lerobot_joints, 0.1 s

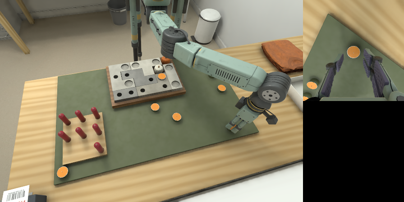R joints -6 105 -94 49 -76 97 4, 796 347 68, -1 0 -100, 78 -62 -1, 50. Torso joints 617. Base. Camera 1104 -6 701, -53 0 -85, -4 100 3
{"j1.pos": -6.0, "j2.pos": 104.7, "j3.pos": -93.9, "j4.pos": 49.5, "j5.pos": -75.8, "j6.pos": 96.9, "j7.pos": 4.3, "grip.pos": 42, "t1.pos": 617.3, "forward.pos": 0.0, "left.pos": 0.0, "turn_left.pos": 0.0}

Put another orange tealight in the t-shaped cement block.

{"j1.pos": -6.5, "j2.pos": 104.6, "j3.pos": -94.1, "j4.pos": 48.8, "j5.pos": -76.2, "j6.pos": 96.6, "j7.pos": 4.1, "grip.pos": 42, "t1.pos": 617.3, "forward.pos": 0.0, "left.pos": 0.0, "turn_left.pos": 0.0}
